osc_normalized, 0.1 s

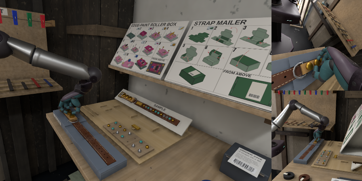R 485 99 35, 0 -1 -100, -63 78 -1, 11, tips 17 29 106, 18 65 107, 7 45 63, -10 42 57, -22 42 51. Base. Camera 207 -605 402, 69 66 -30, 71 -70 8

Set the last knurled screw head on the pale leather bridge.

[0.000, 0.000, 0.000, -0.002, -0.001, 0.271, 0.73, 0.000, 0.000, 0.000, 0.000, 0.000, 0.000, 0.000, 0.000, 0.000, 0.000, 0.000, 0.000, 0.000, 0.000, 0.000, 0.000, 0.000, 0.000]
